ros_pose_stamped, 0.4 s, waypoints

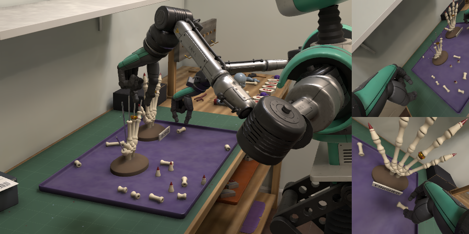R 566 -311 52, 0 1 -100, 97 -25 0, 13, tips 15 27 125, 15 67 126, 6 44 75, -10 40 66, -21 39 59. L 460 299 304, 0 -1 -100, -94 33 0, 10, tips 15 -29 125, 15 -65 126, 6 -43 74, -10 -41 66, -22 -39 60. Base. Camera -6 1385 644, 31 -90 -31, -94 -34 3
right_pose: {position: {x: 0.5656, y: -0.3108, z: 0.0525}, orientation: {x: -0.791, y: -0.611, z: -0.002, w: 0.004}}
right_gripper: {position: 0.0134}
right_thumb: {thumb_x: 0.0153, thumb_y: 0.0270, thumb_z: 0.1245}
right_index: {index_x: 0.0150, index_y: 0.0669, index_z: 0.1260}
right_middle: {middle_x: 0.0064, middle_y: 0.0438, middle_z: 0.0746}
right_ring: {ring_x: -0.0099, ring_y: 0.0397, ring_z: 0.0659}
right_little: {little_x: -0.0211, little_y: 0.0391, little_z: 0.0594}
left_pose: {position: {x: 0.4599, y: 0.2995, z: 0.3041}, orientation: {x: 0.578, y: -0.816, z: 0.002, w: 0.002}}
left_gripper: {position: 0.0101}
left_thumb: {thumb_x: 0.0151, thumb_y: -0.0290, thumb_z: 0.1246}
left_index: {index_x: 0.0153, index_y: -0.0647, index_z: 0.1259}
left_middle: {middle_x: 0.0064, middle_y: -0.0434, middle_z: 0.0743}
left_ring: {ring_x: -0.0103, ring_y: -0.0405, ring_z: 0.0658}
left_little: {little_x: -0.0215, little_y: -0.0388, little_z: 0.0597}
base: {forward: 0.0000, left: 0.0000, turn_left: 0.000}

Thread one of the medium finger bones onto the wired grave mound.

right_pose: {position: {x: 0.5650, y: -0.3112, z: 0.0182}, orientation: {x: -0.792, y: -0.610, z: -0.001, w: 0.002}}
right_gripper: {position: 0.0133}
right_thumb: {thumb_x: 0.0151, thumb_y: 0.0269, thumb_z: 0.1245}
right_index: {index_x: 0.0148, index_y: 0.0666, index_z: 0.1259}
right_middle: {middle_x: 0.0063, middle_y: 0.0439, middle_z: 0.0748}
right_ring: {ring_x: -0.0100, ring_y: 0.0398, ring_z: 0.0658}
right_little: {little_x: -0.0208, little_y: 0.0390, little_z: 0.0594}
left_pose: {position: {x: 0.4600, y: 0.2997, z: 0.3040}, orientation: {x: 0.578, y: -0.816, z: 0.002, w: 0.002}}
left_gripper: {position: 0.0099}
left_thumb: {thumb_x: 0.0155, thumb_y: -0.0291, thumb_z: 0.1245}
left_index: {index_x: 0.0151, index_y: -0.0645, index_z: 0.1259}
left_middle: {middle_x: 0.0061, middle_y: -0.0431, middle_z: 0.0736}
left_ring: {ring_x: -0.0104, ring_y: -0.0399, ring_z: 0.0656}
left_little: {little_x: -0.0207, little_y: -0.0388, little_z: 0.0598}
base: {forward: 0.0001, left: -0.0001, turn_left: 0.000}
